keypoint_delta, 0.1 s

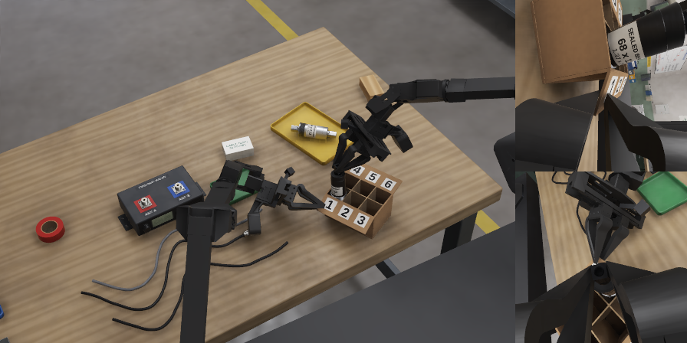R 118 1215 1167, -61 73 -32, -33 13 93, 13. L 72 1297 1128, 92 28 -26, 10 -83 -54, 6. Camera 1357, -3 72 69, 100 5 0

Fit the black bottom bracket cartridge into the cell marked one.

R501503497496503515503499495 L500500500499504502500496497
